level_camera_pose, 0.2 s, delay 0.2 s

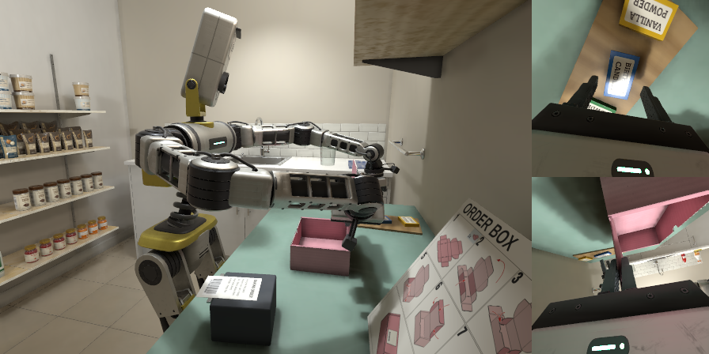R 217 269 735, 13 57 81, -98 -2 17, 7. L 412 342 1089, 12 99 0, -3 0 -100, 75. Base. Camera 405, 0 20 98, 100 0 0
R554567434513557581402498517007 L603585522512599500497500400075 B500500500

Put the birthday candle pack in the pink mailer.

R554567434513557581402498517000 L604595522512599500497500400075
